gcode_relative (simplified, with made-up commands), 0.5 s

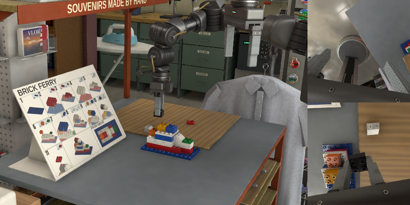R 477 -528 116, 1 0 -100, -55 -84 0, 30. L 458 5 427, 0 0 -100, 0 -100 0, 110. Base. Camera 992 965 639, -30 -91 -30, -95 30 3

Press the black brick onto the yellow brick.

T1 G91 G1 X9.3 Y74.7 Z9.3 A-0.2 B0.1 C-8.2 S18.3
